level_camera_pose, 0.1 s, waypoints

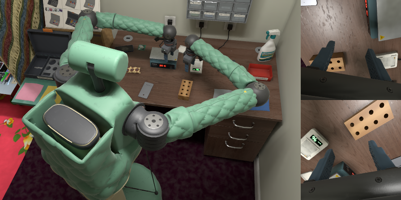R 190 1319 1215, 0 100 0, -58 0 -82, 66. L 61 1319 1308, 0 100 0, 58 0 81, 60. Base. Camera 1673, -4 81 59, 100 5 0
R547830554500600500442500418066 L515830577500600500558500581060 B500500500

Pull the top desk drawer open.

R548830554500600500442500419066 L515830577499600500558500581060 B523483447
